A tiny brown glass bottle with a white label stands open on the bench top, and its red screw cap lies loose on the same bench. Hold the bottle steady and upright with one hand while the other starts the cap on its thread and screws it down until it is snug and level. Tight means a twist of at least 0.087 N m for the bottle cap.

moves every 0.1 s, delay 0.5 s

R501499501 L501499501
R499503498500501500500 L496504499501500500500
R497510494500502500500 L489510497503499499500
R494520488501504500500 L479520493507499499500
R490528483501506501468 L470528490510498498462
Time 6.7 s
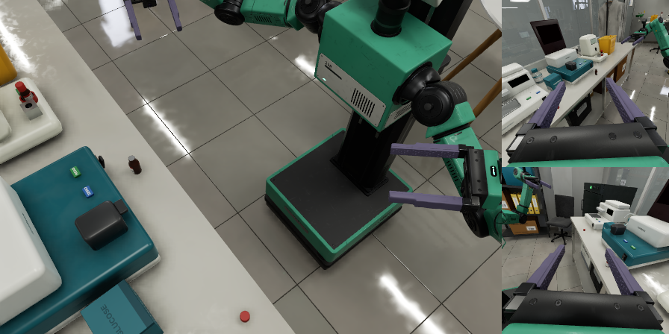C558 R448652432531523408405501468080e487684501 L553636331404519521523503597080e623691341

R488535478501507501500 L462536486511494496500
R486539475502508500500 L457543483510488492500
R486541473502509500500 L455547480509480488500
R486541472501509501500 L455549477507473484500
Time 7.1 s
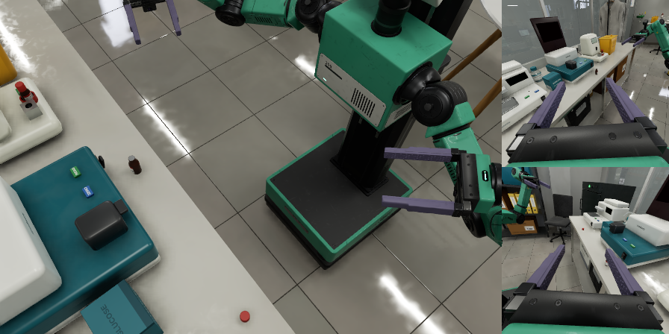C558 R447655430529523407405501470080e487685501 L550639330404520521522500598080e623692341

R487541470501509501500 L457550475505468483500e507478492
R487540469502510500500 L459551474504465483500e493476487
R487539467502510500500 L463551473502463485500e471485485
R488537466501509501500 L466549472500461486500e450497487
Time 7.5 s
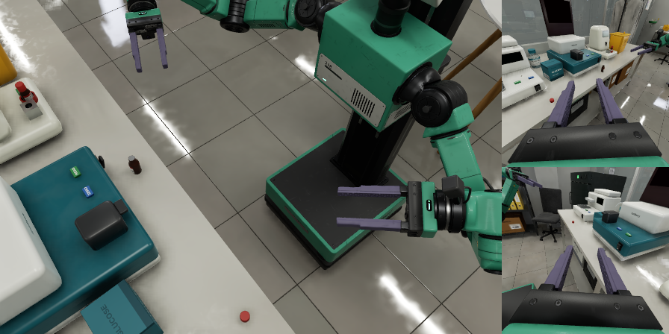C558 R441671420519526405402501480048e489692501 L532655324404525513509483598042e621699343

R490532467501508501500 L471544473499462488500e439505493
R493525470501508500500 L477536477497465490500
R496518475500507500500 L485528483496472491500
R498512482500505501500 L491520488497479494500e464495503
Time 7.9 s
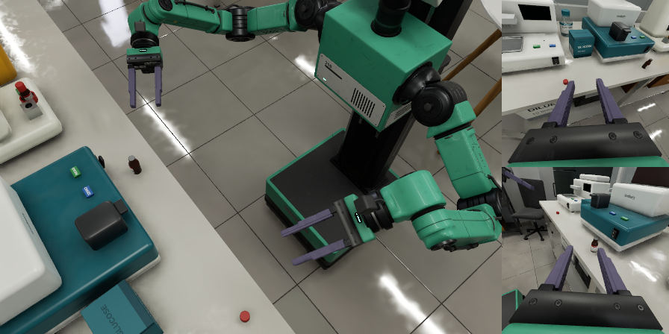C558 R436688407506528404400501494048e492699499 L513678313417549474459480589042e622692341

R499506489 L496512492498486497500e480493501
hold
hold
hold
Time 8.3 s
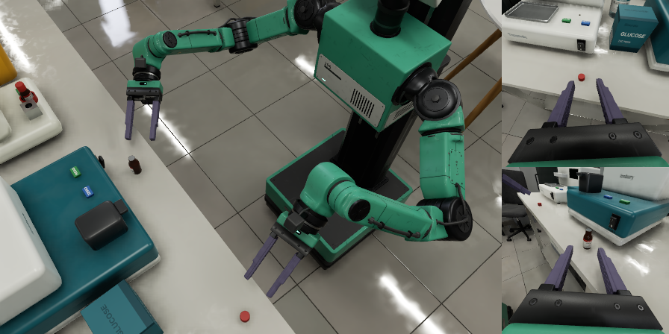C558 R431701393496529404400501504048e493704492 L501697303450560438419492557042e599693338

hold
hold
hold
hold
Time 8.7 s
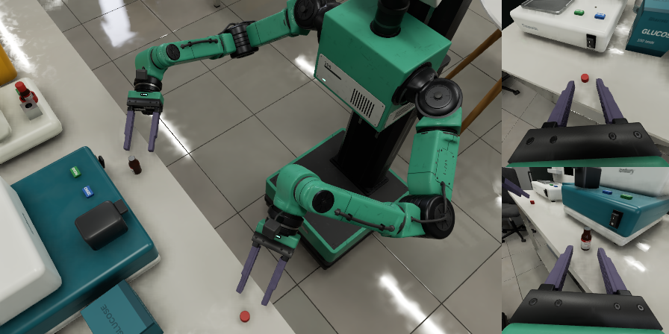C558 R431704389493529405400500507048e493706489 L499701300464561429410497544042e589691339

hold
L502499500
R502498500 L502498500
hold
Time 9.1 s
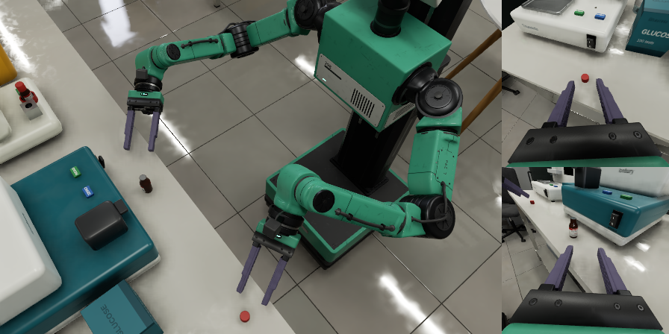C558 R431704389493529405400500508048e493706490 L499701300463561429410497544042e589691339

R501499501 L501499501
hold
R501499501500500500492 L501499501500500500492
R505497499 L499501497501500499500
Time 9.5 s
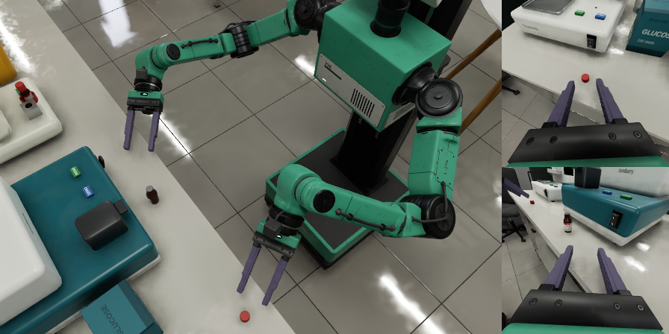C558 R431704389493529405400500508048e493706490 L499701300463561429410497544042e589691338

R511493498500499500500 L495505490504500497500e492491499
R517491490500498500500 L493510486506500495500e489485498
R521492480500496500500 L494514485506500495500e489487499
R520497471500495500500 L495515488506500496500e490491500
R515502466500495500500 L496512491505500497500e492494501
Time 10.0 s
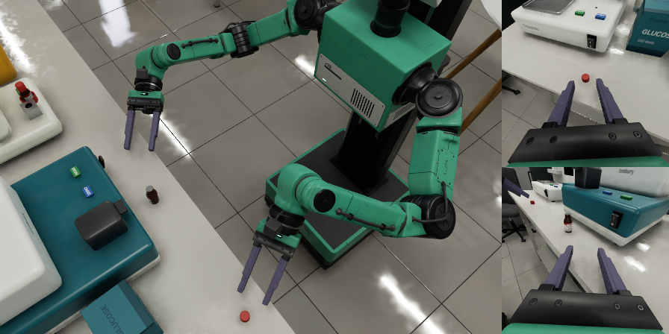C558 R431704389493529405400500508043e493706490 L499701300464561430410497544035e589691338

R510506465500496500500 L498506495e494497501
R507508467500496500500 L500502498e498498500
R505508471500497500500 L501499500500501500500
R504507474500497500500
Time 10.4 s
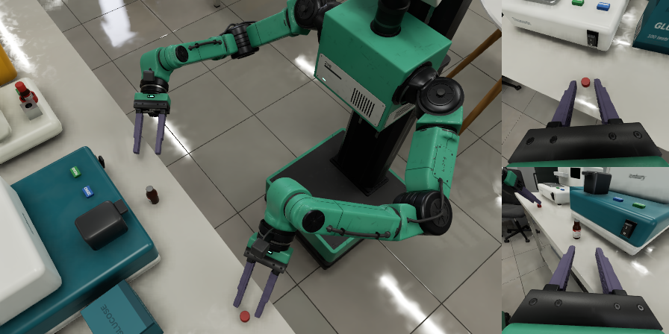C558 R437701384496529405400500505040e493706489 L497705295468568434410499543034e585686338

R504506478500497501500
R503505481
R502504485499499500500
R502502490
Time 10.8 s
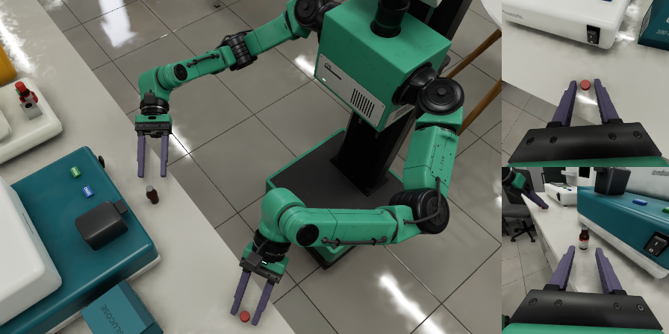C558 R442704368503530405400500497040e491706478 L495709292470572437410500543034e583685338

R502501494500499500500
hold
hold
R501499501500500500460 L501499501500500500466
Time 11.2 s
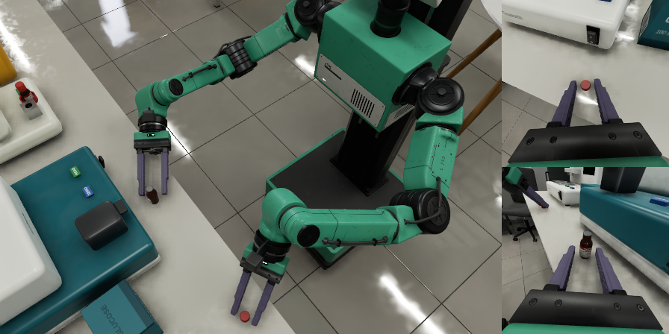C558 R443707359506530405400500493040e491705468 L495709292470572437410500544034e584684338

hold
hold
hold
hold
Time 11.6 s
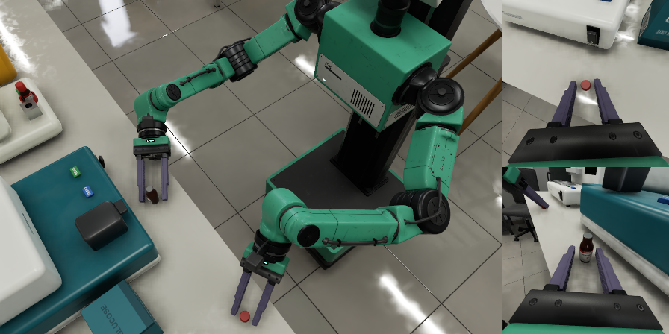C558 R443708356508529405400500492040e491704465 L495709292470572437410500544034e584684338

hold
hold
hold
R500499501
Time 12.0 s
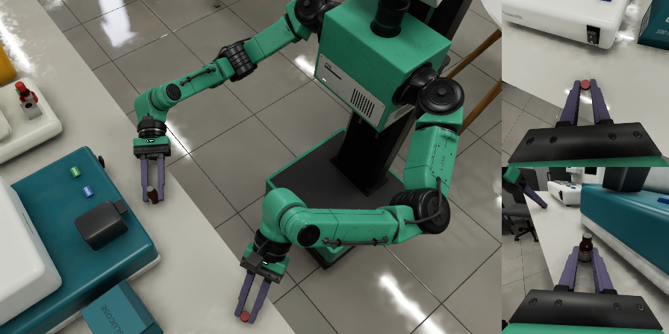C558 R443708356508529405400500492023e491704465 L495709292470572437410500544018e584684338

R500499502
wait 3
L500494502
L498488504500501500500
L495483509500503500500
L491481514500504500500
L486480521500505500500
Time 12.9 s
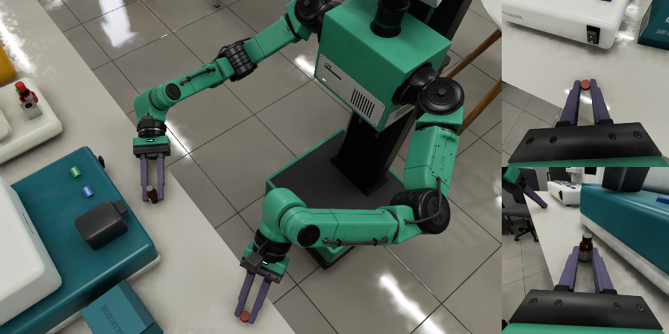C558 R443708356508529405400500492023e491704465 L495709292470572437410500544018e584684338

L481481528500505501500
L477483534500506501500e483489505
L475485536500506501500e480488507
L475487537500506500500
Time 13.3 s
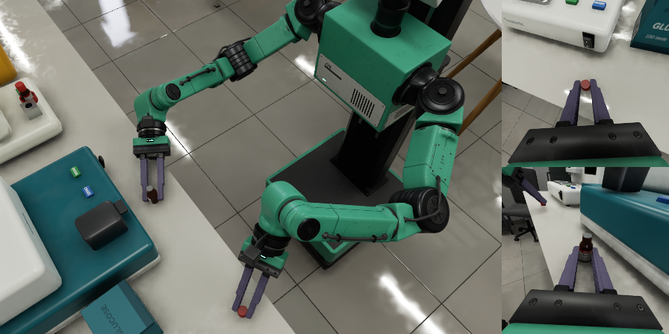C558 R443708356508529405400500492023e491704465 L494705293468572438411500545018e583683338

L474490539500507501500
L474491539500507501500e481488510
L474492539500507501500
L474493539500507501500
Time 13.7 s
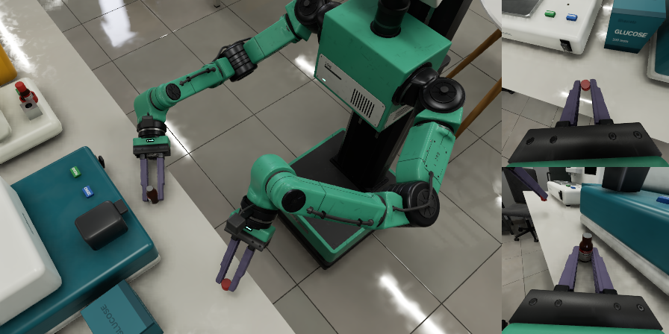C558 R443708356508529405400500492023e490704465 L485696306463572441415499553018e577679340

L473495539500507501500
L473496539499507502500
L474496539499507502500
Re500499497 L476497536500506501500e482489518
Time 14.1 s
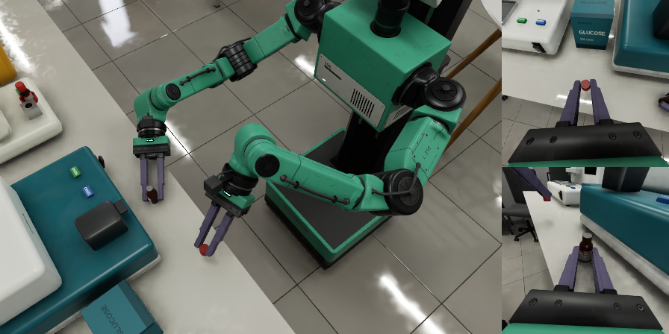C558 R443708356508529405400500492023e491704465 L474692323457571445421499561018e568675344

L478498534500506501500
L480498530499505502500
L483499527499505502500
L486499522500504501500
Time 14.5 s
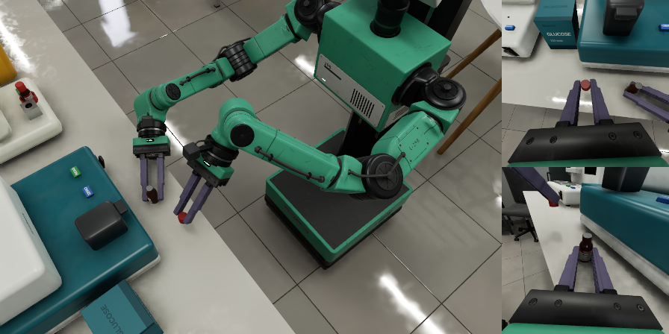C558 R443708356508529405400500492023e490704465 L462691339450570449427498569018e559672351

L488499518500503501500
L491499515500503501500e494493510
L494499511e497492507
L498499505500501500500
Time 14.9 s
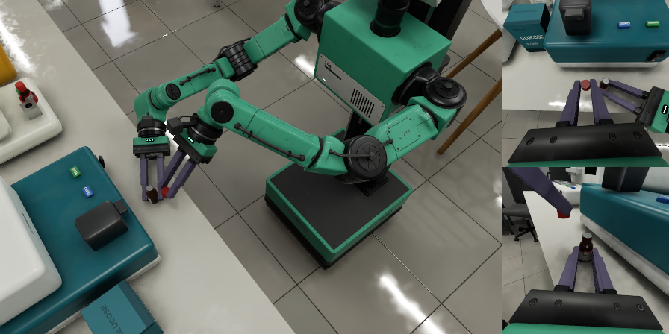C558 R443708356508529405400500492023e491704465 L452690353446569452433498574018e552668359

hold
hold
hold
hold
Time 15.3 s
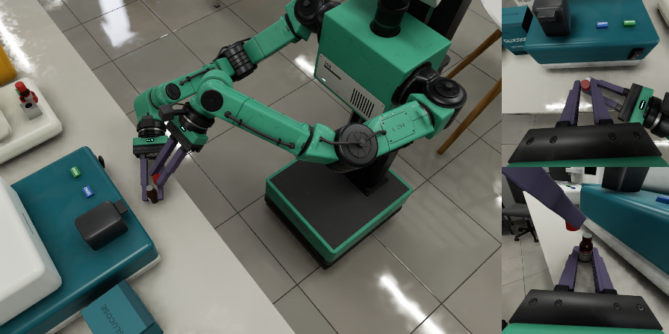C558 R443708356508529405400500492023e491704465 L447690360443569455436498577018e548666364

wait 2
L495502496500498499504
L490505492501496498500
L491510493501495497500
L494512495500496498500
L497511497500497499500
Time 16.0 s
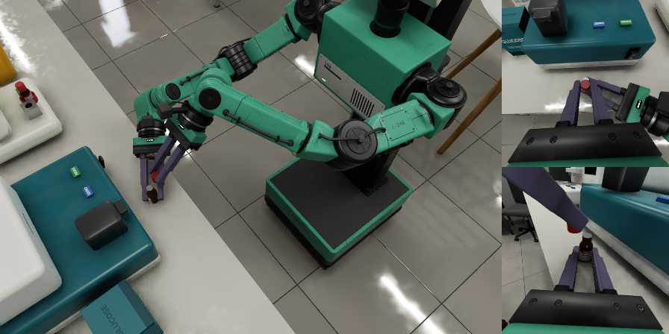C558 R443708356508529405400500492023e491704465 L446690362443569455437498577018e548665365

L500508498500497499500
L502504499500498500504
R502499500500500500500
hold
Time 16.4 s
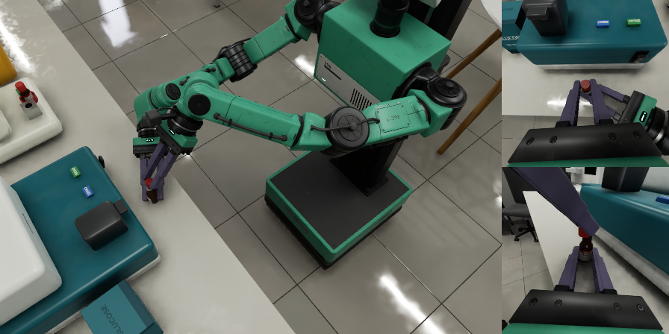C558 R443708356508529405400500492023e491704465 L443693359447571453433499574018e545663372

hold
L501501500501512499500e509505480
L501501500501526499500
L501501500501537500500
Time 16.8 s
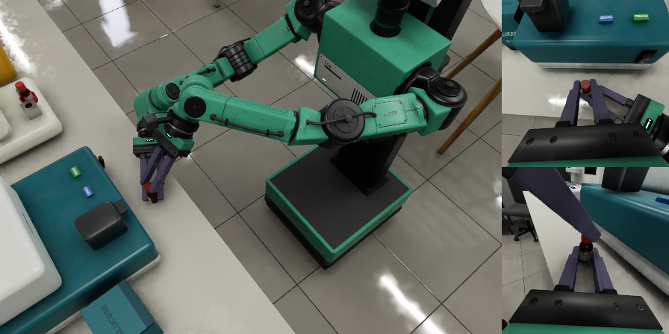C558 R443708357508529405400500492023e491704465 L442696359450571451430500571019e543663376

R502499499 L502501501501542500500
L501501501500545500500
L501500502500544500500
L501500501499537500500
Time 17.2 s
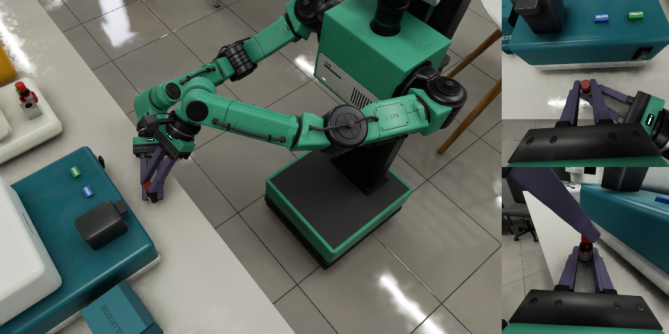C558 R443708357508529405400500492023e491704465 L442696359445572457439501579019e544664373

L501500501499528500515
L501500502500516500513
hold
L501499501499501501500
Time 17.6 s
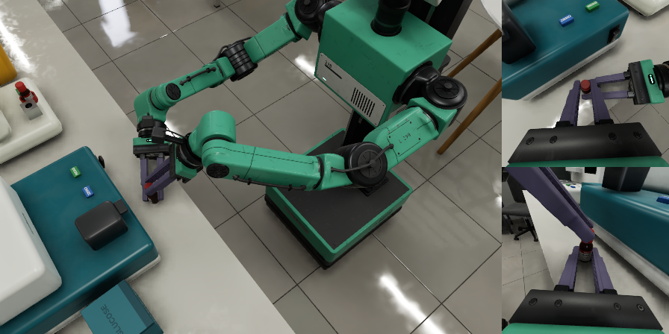C558 R443708356508530405400500492023e491704465 L442696359431572498496500600019e553672358

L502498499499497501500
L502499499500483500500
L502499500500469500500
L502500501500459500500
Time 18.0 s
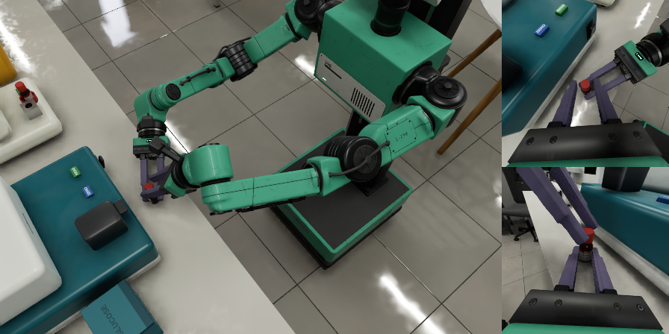C558 R443708356508529405400500492023e491704465 L442697359434572522530499595032e550670361

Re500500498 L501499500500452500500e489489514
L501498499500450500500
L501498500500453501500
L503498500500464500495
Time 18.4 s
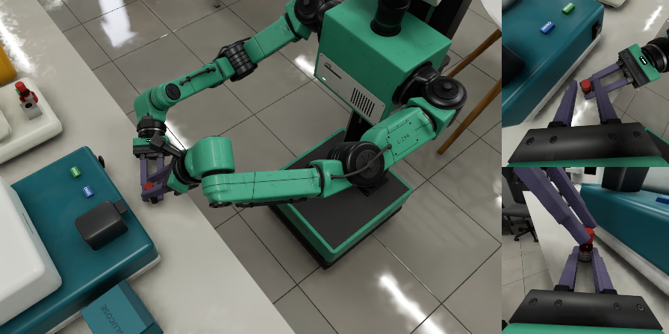C558 R443708356508529405400500492023e491704465 L442697359432572510515500599031e552672359

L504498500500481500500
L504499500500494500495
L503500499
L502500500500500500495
